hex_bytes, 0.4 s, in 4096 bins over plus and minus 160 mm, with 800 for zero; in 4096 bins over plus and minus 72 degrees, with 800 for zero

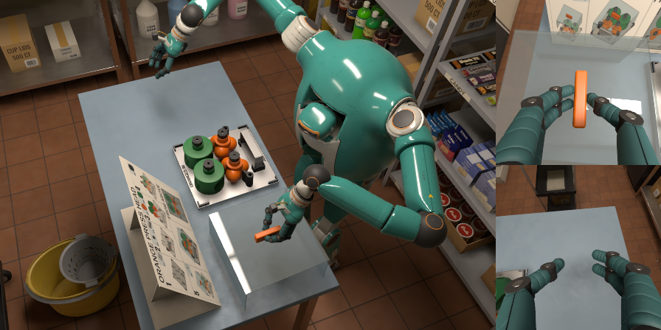R -275 1167 1300, -55 81 -18, -32 -1 95, 41, tips 0 -29 145, 12 28 146, -12 28 146. L 103 1234 703, -46 86 -21, -41 0 91, 16, tips 0 20 146, 12 -13 147, -12 -14 147. Base. Camera 1376, 3 79 61, 100 -3 0

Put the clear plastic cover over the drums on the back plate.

800800800800800800AD48008008008008008008008008008317FA7AF800800800FFF8007327A080089D7B18008997BD800800800
